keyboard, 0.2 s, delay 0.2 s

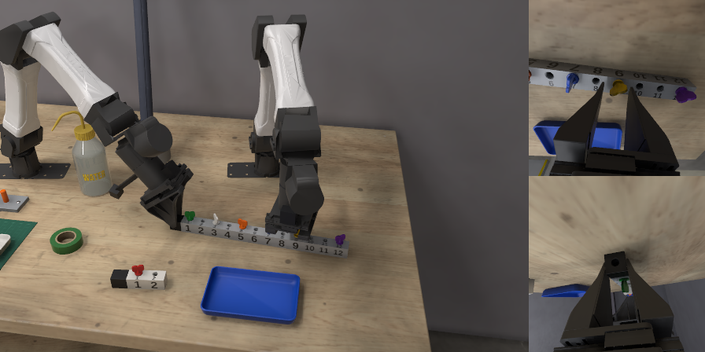R -186 690 834, 60 79 -14, 22 0 98, 25. L 75 665 777, 0 100 -1, 96 0 -28, 32. Camera 710, 1 57 82, 100 -1 0

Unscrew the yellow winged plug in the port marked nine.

R> x10 L> d1 w1 e23
